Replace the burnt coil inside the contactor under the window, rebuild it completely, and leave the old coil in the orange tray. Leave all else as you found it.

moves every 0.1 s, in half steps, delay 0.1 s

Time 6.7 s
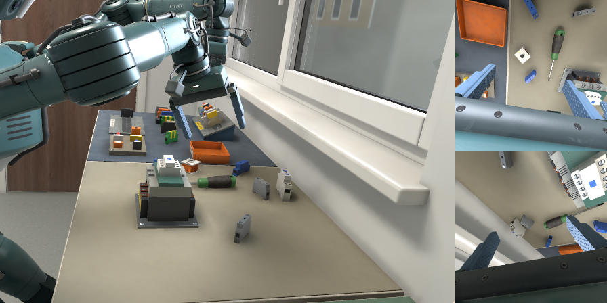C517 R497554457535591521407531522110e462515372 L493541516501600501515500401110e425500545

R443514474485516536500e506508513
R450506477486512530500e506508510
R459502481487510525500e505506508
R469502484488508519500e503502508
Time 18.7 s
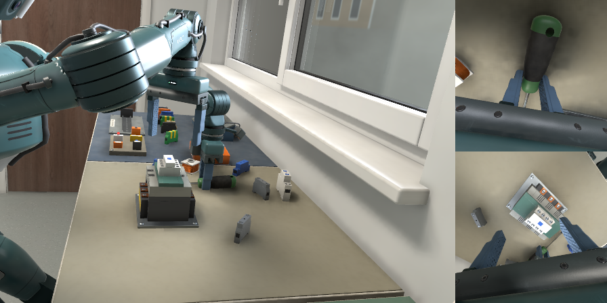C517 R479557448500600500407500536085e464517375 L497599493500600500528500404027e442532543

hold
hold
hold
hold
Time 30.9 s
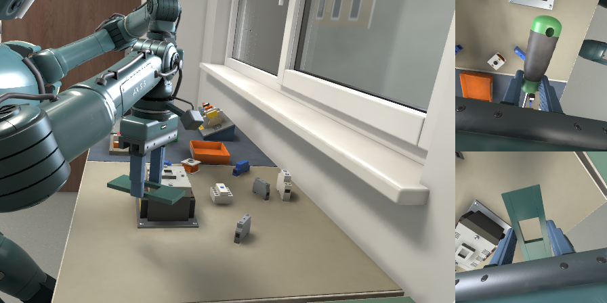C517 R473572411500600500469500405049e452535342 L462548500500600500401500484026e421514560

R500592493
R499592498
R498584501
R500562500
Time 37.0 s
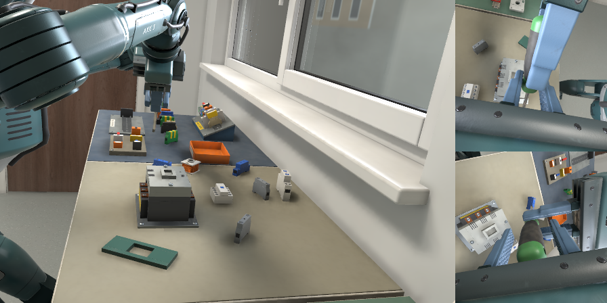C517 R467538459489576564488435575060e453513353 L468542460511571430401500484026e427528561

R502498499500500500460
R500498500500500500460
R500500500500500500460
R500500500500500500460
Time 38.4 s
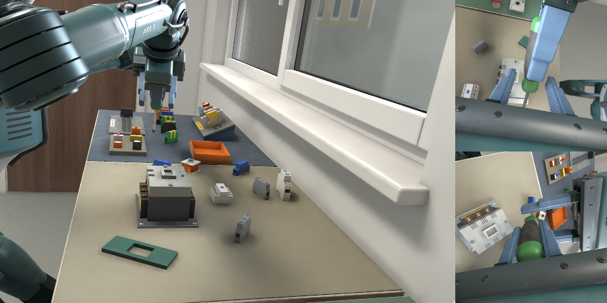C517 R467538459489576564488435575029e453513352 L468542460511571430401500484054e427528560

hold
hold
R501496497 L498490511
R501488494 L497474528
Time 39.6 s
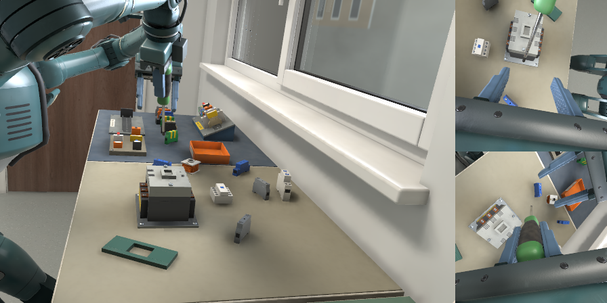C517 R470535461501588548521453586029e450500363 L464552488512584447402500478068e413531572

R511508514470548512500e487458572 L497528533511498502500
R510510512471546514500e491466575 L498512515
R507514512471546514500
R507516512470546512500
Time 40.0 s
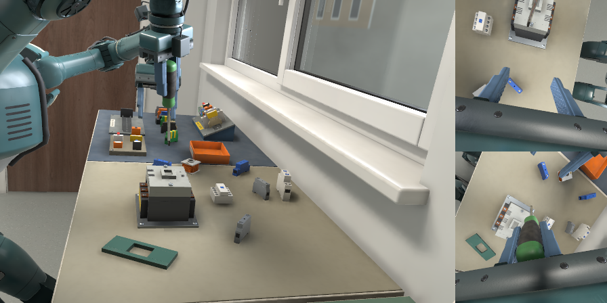C517 R472536464505597524555477580029e447490379 L463558496512588455403501476068e409533574

R506516510473542510500
R504512507479534508500
R502508503487522506500
hold
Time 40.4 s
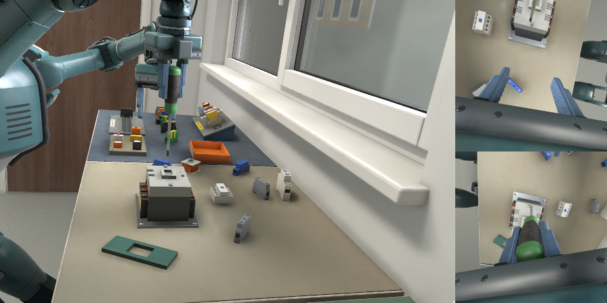C517 R473540467501600503579497561029e446488394 L463558496512588455403501476068e409533574

R501500502498502501500
hold
R500500500
R498504497
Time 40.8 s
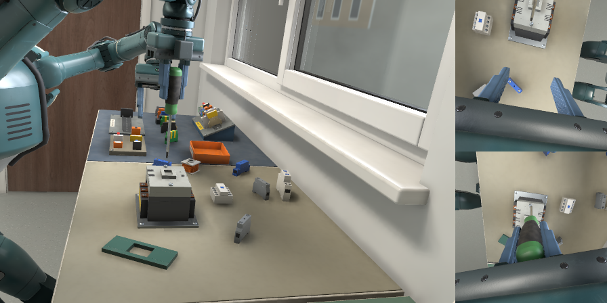C517 R474540467500600500582500558029e446488396 L463558496512588455403501476068e409533574

R498512494
R498514494
R501514497
R500514500e498500501
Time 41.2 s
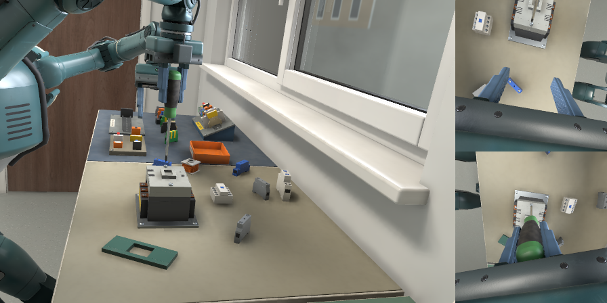C517 R473542466500600500582500558029e447489395 L463558496512588455403501476068e409533574

R500516500e498500501
R498512501500474500500e508506497
R500508500500428500500e520518494
R501508502500396500500e529528493
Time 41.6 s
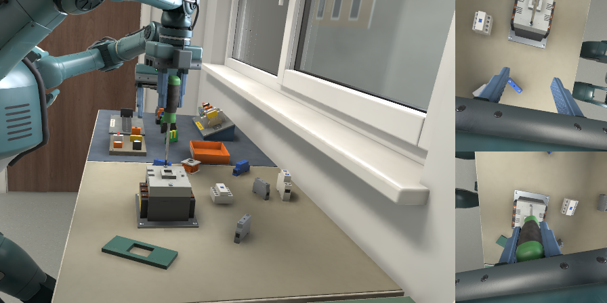C517 R473545466500600500577500564029e447489395 L463558496512588455403501476068e409533574

R501508502498386501500e531532492
R501508502500384500500e529532493
R500508500501384502500e527532495
R501506502501386502500e524532497
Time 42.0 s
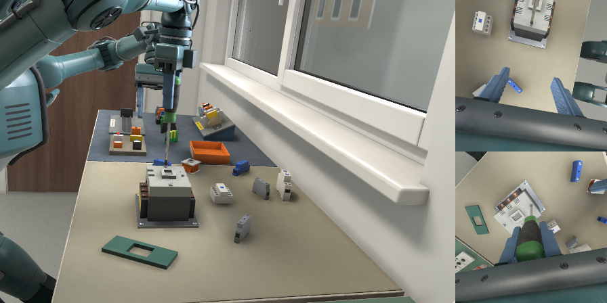C517 R473545466501600500506500600029e453495394 L463558496512588455403501476068e409533574

R501506502500386500500
R500506500500386500500
R500506500500386500500e521528499
R500506500500386500500
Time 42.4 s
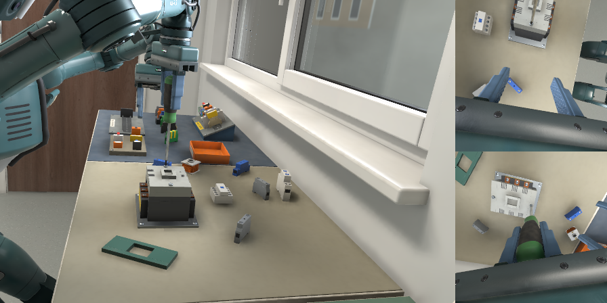C517 R473545466501600500428500569029e458501393 L463558496512588455403501476068e409533574

R498506501498384501500e515526502
R500506500498384501500
R500506500498386501500e515526502
R499506498501386502500
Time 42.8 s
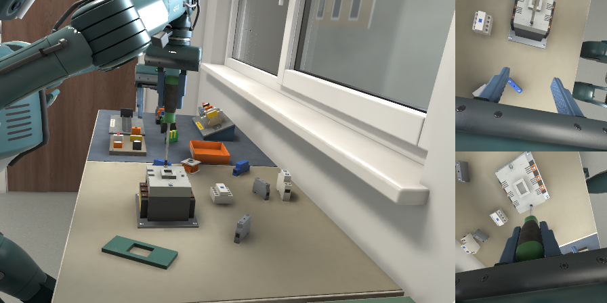C517 R473545467501600500401501490029e461507394 L463558496512588455403501476068e409533574

R499506498500386500500e511522502
R497506499498384501500e501504502
R500506500498384501500
R499506498498386501500e501500502
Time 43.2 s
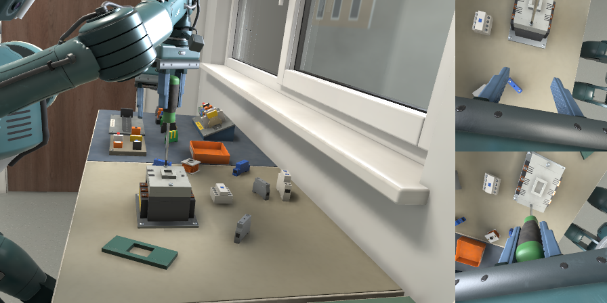C517 R473545466500600500443500418029e463510394 L463558496512588455403501476068e409533574

R499506498498386501500e498498497 L502500499
R499506498500386500500e501500497
R501506497498386501500e501502497
R501506497498412501500
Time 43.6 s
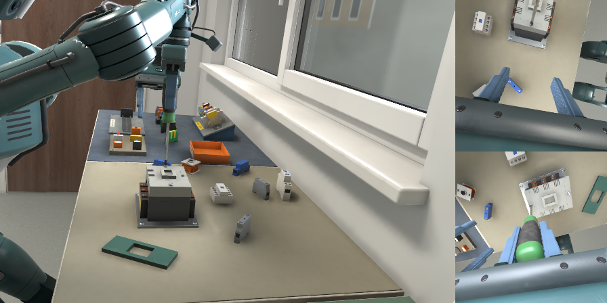C517 R473545466501600500526500403029e463510394 L463558496512588455403501476068e409533574

R499506498498456501500
hold
hold
R500498500
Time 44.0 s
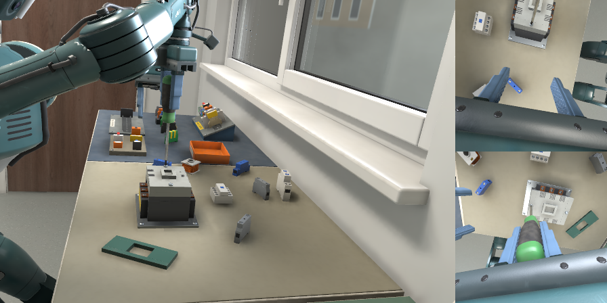C517 R473545466501600500562500422029e463511394 L463558496512588455403501476068e409533574

R500490500499508503500
R500490500499548503500e491484501
R500494500500590500500e488476496
R501498502500610500500
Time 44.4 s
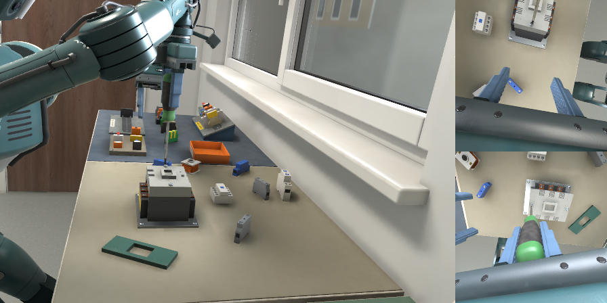C517 R473543466499600500549500413029e462509394 L463558496512588455403501476068e409533574

R500500500500612500500e486476497
R500500500500612500500
R501498502500614500500e483472499
R501498502500614500500
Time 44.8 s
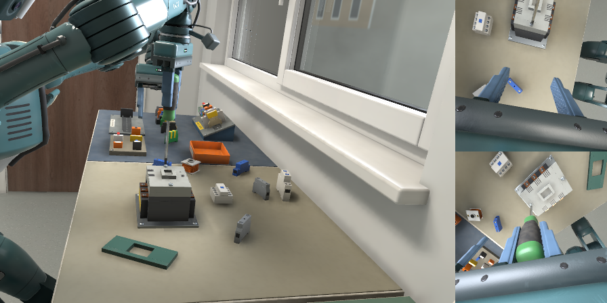C517 R473543466500600500468500405029e460504393 L463558496512588455403501476068e409533574

R500498500500612500500e481474500
R500500500501612502500
R500500500499614503500e479472504
R502500499498614501500
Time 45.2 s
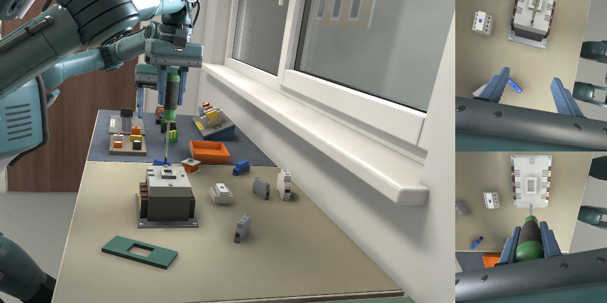C517 R473543467500600500407500463029e456498393 L463558496512588455403501476068e409533574

R502498499500612500500e475472506
R500498500500612500500
R500498500500614500500e474472507
R500500500500614500500
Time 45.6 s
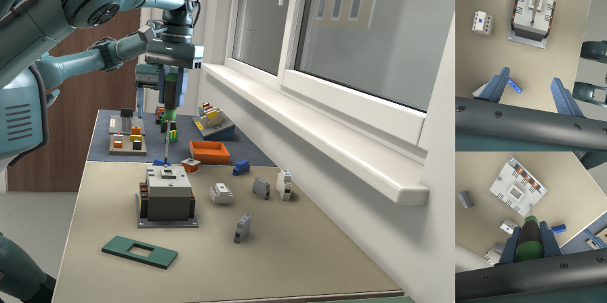C517 R473543466500600500412500547029e450492395 L463558496512588455403501476068e409533574

R501500497500612500500
R502500499501612502500e488490503
R500498500501614502500e496498500
R499500498498614501500e502500499
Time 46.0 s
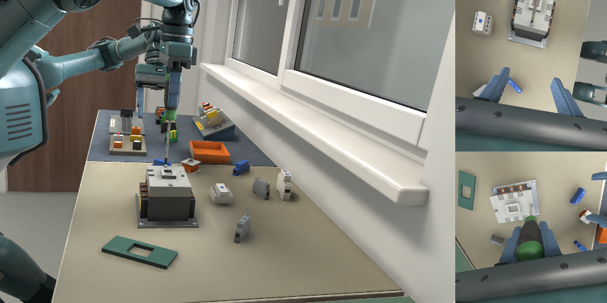C517 R473543466500600500479500598029e446488396 L463558496512588455403501476068e409533574

R499500498498612501500e503502498
R499500498500612500500e499500498
R500500500500606500500e501500497
R500498500500566500500
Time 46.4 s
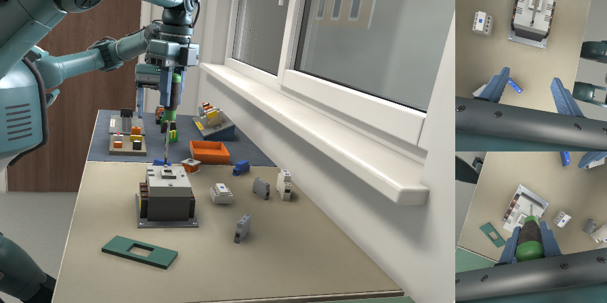C517 R473543466500600500561500579029e446488396 L463558496512588455403501476068e409533574

hold
hold
R500500500500500500500
hold
R500508500
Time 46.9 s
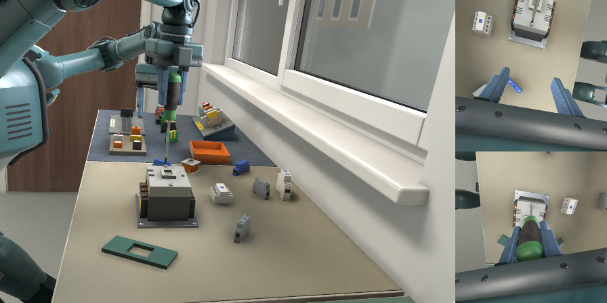C517 R473543466500600500581500558029e446488395 L463558496512588455403501476068e409532574

R501516502500492500500
R501512502500452500500
R500506500500410500500
R502506499500390500500e527530490
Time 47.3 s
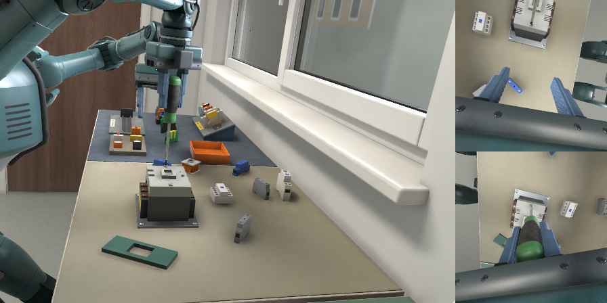C517 R473545466500600500571500570029e448489395 L463558496512588455403501476068e409532574

R503506501500386500500
R501506502500386500500e526530496
R501506502500384500500
R501506502500384500500e524530497
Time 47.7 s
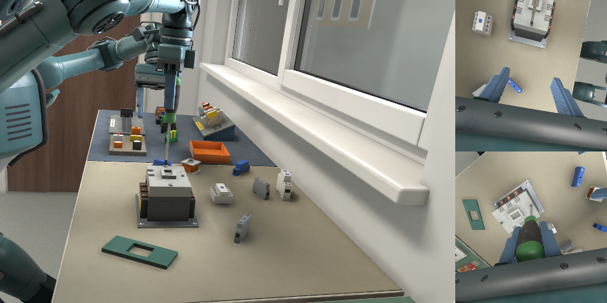C517 R474545466500600500495500600029e453496394 L463558496512588455403501476068e409533574

R501506502500386500500
R500506500500386500500e519528497
R500506500501384502500
R500506500501384502500e516526499
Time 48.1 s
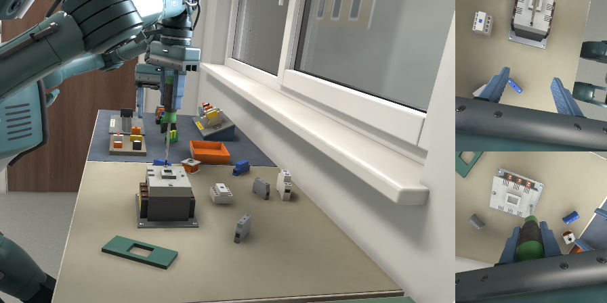C517 R473545467500600500421500561029e458502394 L463558496512588455403501476068e409533574

R500506500500386500500
R498506501500386500500
R500506500500384500500e515526502
R500506500500384500500
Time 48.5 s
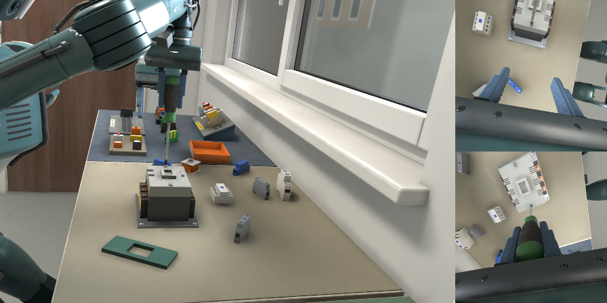C517 R473545467500600500402500479029e461507394 L463558496512588455403501476068e409533574

R500508500500386500500e507512500
R500508500500386500500e502502499
R500508500500386500500e502504499
R500508500500384500500e501502497
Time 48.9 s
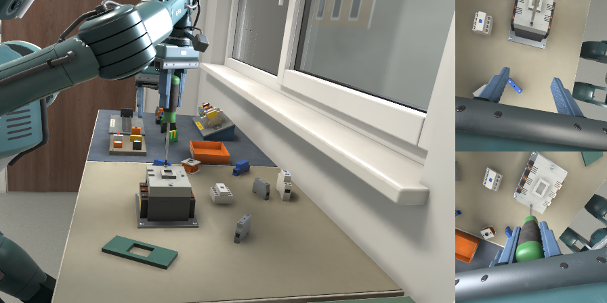C517 R473544467500600500452500412029e463509394 L463558495512588455403501476068e409532574

R500508500500384500500e504508500
R500508500500386500500e501502497
R502506499500392500500e501502497
R502498499500432500500
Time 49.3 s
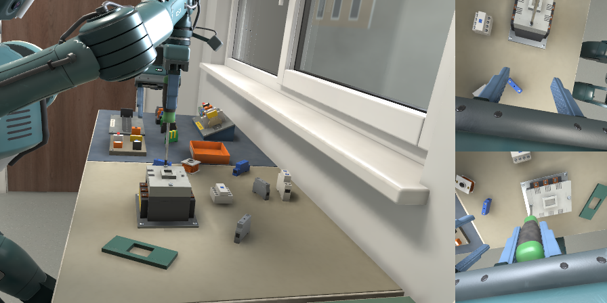C517 R473544466500600500536500407029e463509394 L463558495512588455403501476068e409533574

R500492500500484500500
R500490500500544500500
R500494500500590500500e489478498
R500498500500608500500
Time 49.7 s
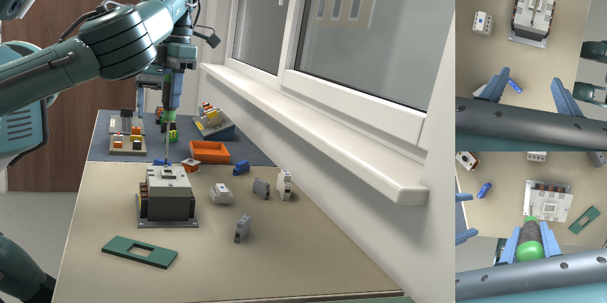C517 R473543466500600500549500413029e462509394 L463558496512588455403501476068e409533574

R500498500500612500500e485474498
R500500500500614500500
R501500502500614500500e483474499
R501500502501612502500
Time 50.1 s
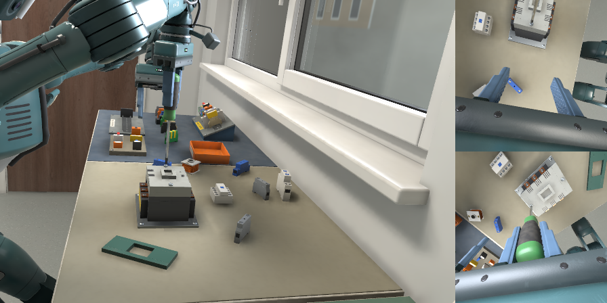C517 R473543466500600500467500406029e459504394 L463558496512588455403501476068e409533574

R500498500501614502500e481474500
R500498500498614501500
R500498500498612501500
R500500500500612500500
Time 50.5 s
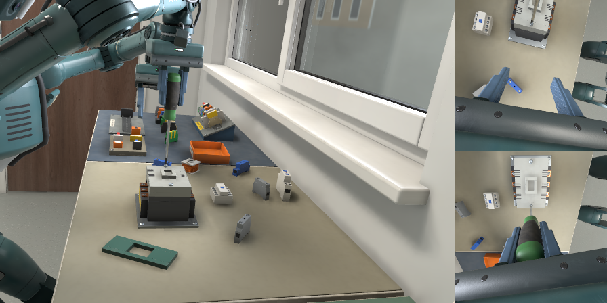C517 R473543467500600500407500464029e455498394 L463558495512588455403501476068e409533574

R500500500500614500500e479476501
R500500500500614500500
R500498500500612500500e475472506
R502500499501612502500
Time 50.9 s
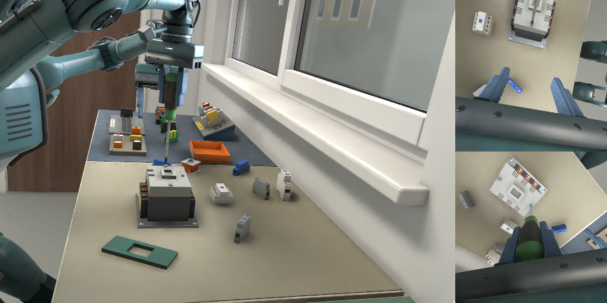C517 R473543467500600500412500548029e451494394 L463558496512588455403501476068e409533574

R502500499501614502500e472472508
R499500498500614500500e478480507
R499498498500612500500e496496500
R499500498500612500500e500500500
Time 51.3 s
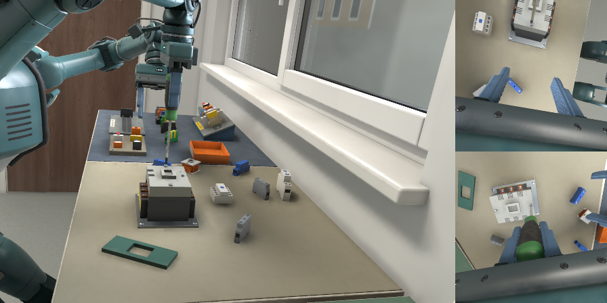C517 R474543466500600500480500598029e446488396 L463558496512588455403501476068e409533574

R500498500501614502500e497496502
R498498501500614500500e498498501
R501500497500606500500e505504497
R501500497500566500500
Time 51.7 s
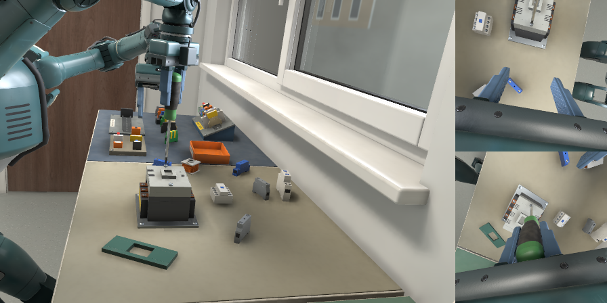C517 R473543466500600500561500579029e446488396 L463558496512588455403501476068e409533574

hold
hold
R500500500500500500500
R500502500
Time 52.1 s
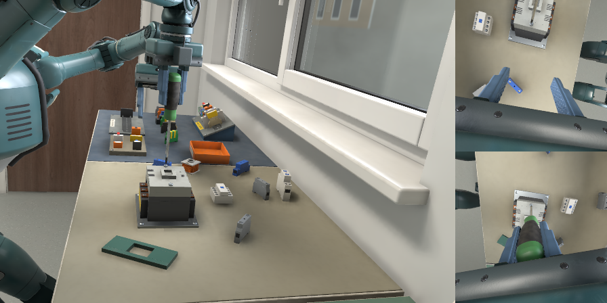C517 R473543466500600500581500558029e446488395 L463558496512588455403501476068e409533574

R498510501
R498516501500492500500
R500512500500452500500
R501506502500410500500
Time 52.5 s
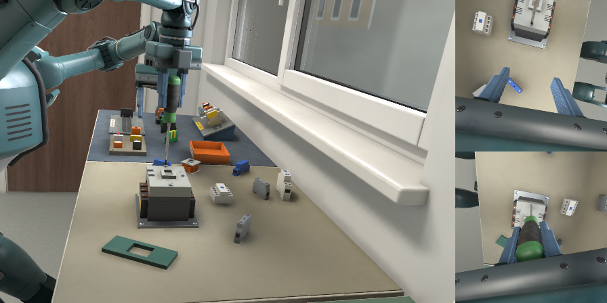C517 R473545466500600500577500564029e446489395 L463558496512588455403501476068e409533574

R501506502498390501500e529528493
R501506502501386502500
R500506500501384502500e526530493
R501506502501384502500
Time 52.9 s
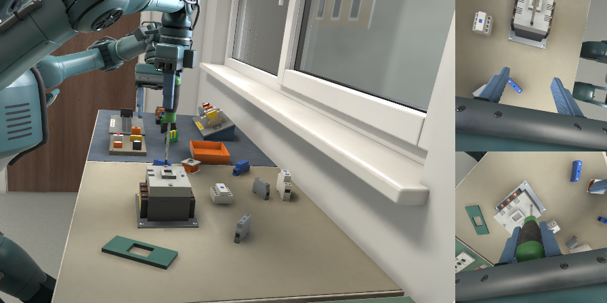C517 R473544466500600500506500600029e452494394 L463558495512588455403501476068e409532574

R501506502500386500500e522530498
R499508503500386500500
R500508500500384500500e521528499
R500508500501384502500e518526498
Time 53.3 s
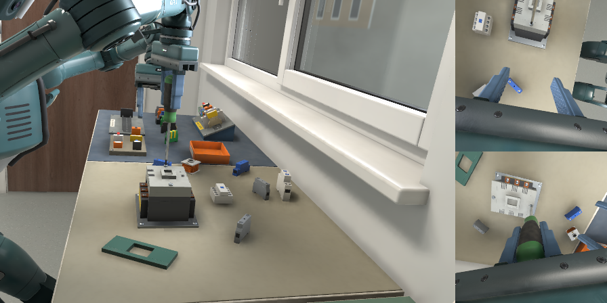C517 R473544467501600499428501569029e457500394 L463558495512588455403501476068e409533574

R500508500501386502500e519528500
R499508503500386500500e518530503
R498508501500384500500e517528501
R500508500501384502500e515528502
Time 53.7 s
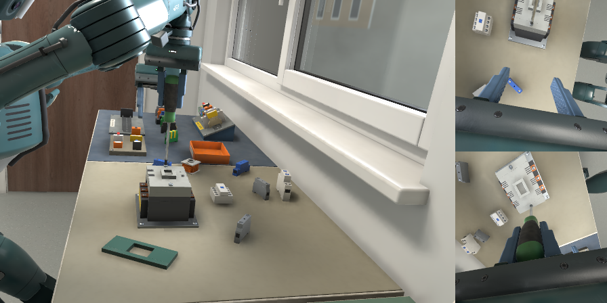C517 R473544467501600500400501490029e460505394 L463558495512588455403501476068e409533574

R500508500501384502500e515528502
R500508500501386502500e509516499
R498508501500384500500e504506500
R498508501500386500500e504506502
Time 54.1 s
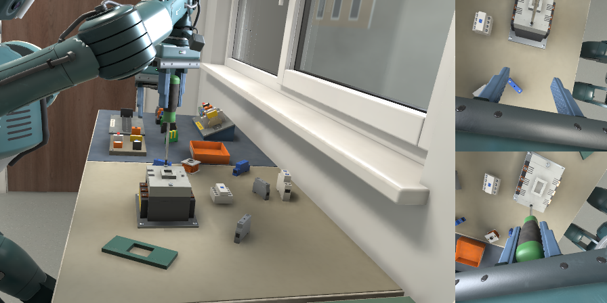C517 R473544466500600500443500418029e463509394 L463558495512588455403501476068e409533574

R500508500500386500500e502502499
R500508500501384502500e503508498
R500508500501384502500e501502497
R500506500500392500500e502504499
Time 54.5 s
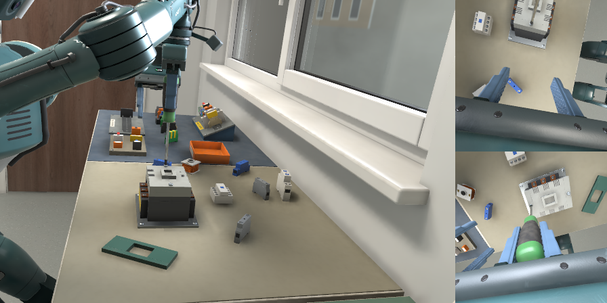C517 R473544466500600500526500403029e463510394 L463558495512588455403501476068e409533574

R500500500500432500500
R500492500501484502500
R500490500501544502500e493486500
R498494501500590500500e487476499
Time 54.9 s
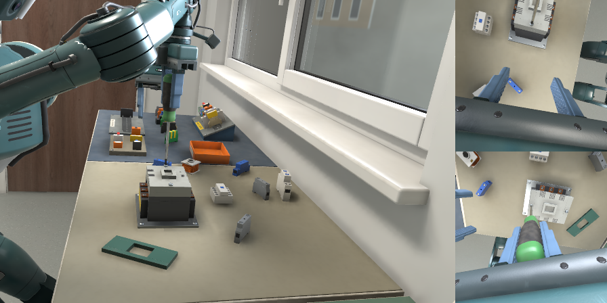C517 R473543466500600500556500417029e463510394 L463558496512588455403501476068e409533574

R501498502500608500500
R501500502500612500500e486476497
R500500500498614501500
R500498500500614500500e483472499
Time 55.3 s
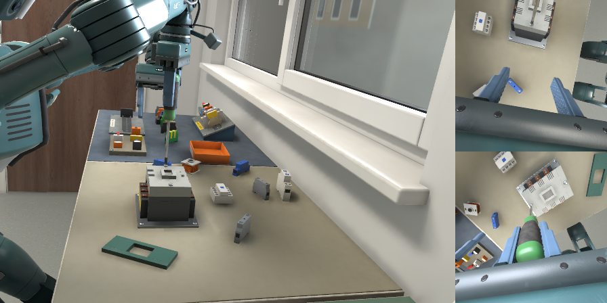C517 R473543467500600500478500403029e460505394 L463558496512588455403501476068e409533574

R500498500500614500500
R500498500501612502500e481474500
R500500500501612502500
R502500499500614500500
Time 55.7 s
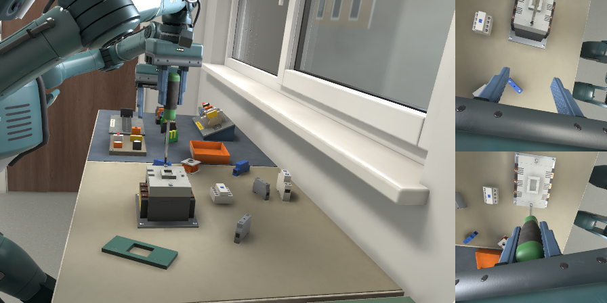C517 R473543467500600500411500454029e456499394 L463558496512588455403501476068e409533574

R500500500498614501500
R500498500498612501500e482476505
R500500500500612500500
R500500500500614500500e474472504
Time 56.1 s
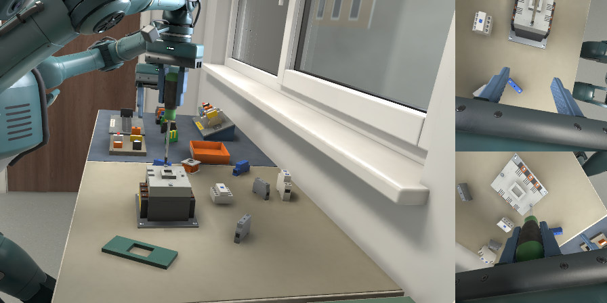C517 R473543467500600500407500538029e453495394 L463558496512588455403501476068e409533574

R502500499501614502500
R500498500500614500500e470472509
R499498498500612500500e478480507
R500498500500612500500e489492502
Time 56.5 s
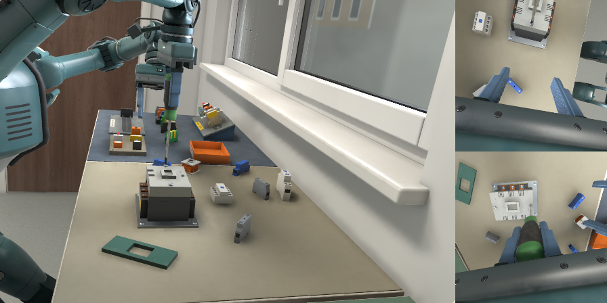C517 R473543466500600500469500595029e447489396 L463558495512588455403501476068e409533574

R502500499501612502500e499500498
R502500499500614500500e500500500
R499500498500614500500e499498498
R497500499500604500500e503500498
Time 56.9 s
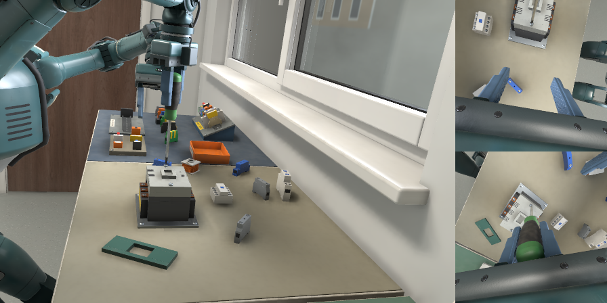C517 R474543466500600500552500585029e446488396 L463558496512588455403501476068e409533574

R500498500500566500500
hold
R500500500
R500500500500500500500
